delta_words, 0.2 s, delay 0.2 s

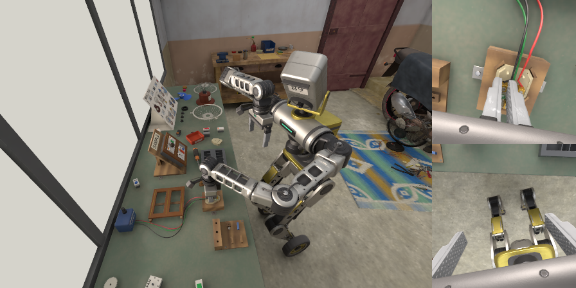R 157 508 667, 0 100 0, -34 0 94, 110. L -58 753 531, -3 100 -1, -9 0 100, 8. Base. Camera 808, -3 63 77, 100 5 0

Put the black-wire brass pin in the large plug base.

R right 0 L down 1 tipaway 0 open 15 B500500500
